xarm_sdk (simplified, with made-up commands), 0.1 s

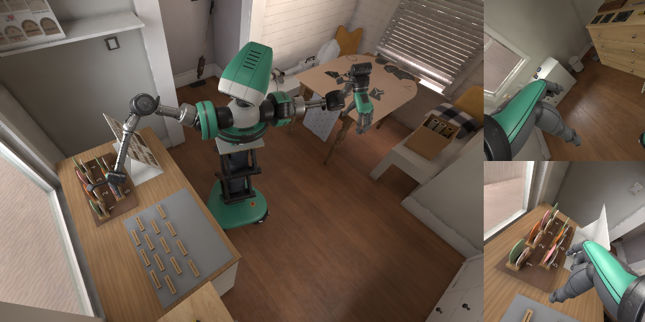R 169 -708 233, 4 -12 -99, -95 -33 0, 62, tips 14 -6 124, 15 99 125, 6 43 74, -10 40 66, -21 39 59. L 343 392 591, 0 0 -100, -100 0 0, 96, tips 15 12 123, 21 -106 124, 4 -106 125, -13 -107 122, -28 -104 102. Base. Camera 912 -343 1268, -57 23 -79, 30 95 6
right.set_servo_cartesian([168.9, -707.8, 233.0, 179.7, -7.2, -70.9])
right.set_gripper_position(552)
right.move_thumb(14.5, -6.0, 124.4)
right.move_index(14.8, 99.1, 125.2)
right.move_middle(6.5, 43.5, 74.0)
right.move_ring(-9.5, 40.3, 65.7)
right.move_little(-21.4, 38.7, 59.4)
left.set_servo_cartesian([342.6, 392.4, 591.4, 179.8, 0.1, -90.0])
left.set_gripper_position(850)
left.move_thumb(15.0, 12.0, 123.1)
left.move_index(21.1, -105.7, 124.2)
left.move_middle(4.0, -106.2, 125.3)
left.move_ring(-12.5, -106.9, 121.5)
left.move_little(-28.1, -104.4, 102.2)
base.move(0.0, 0.0, 0.0)

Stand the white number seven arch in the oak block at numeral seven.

finish()
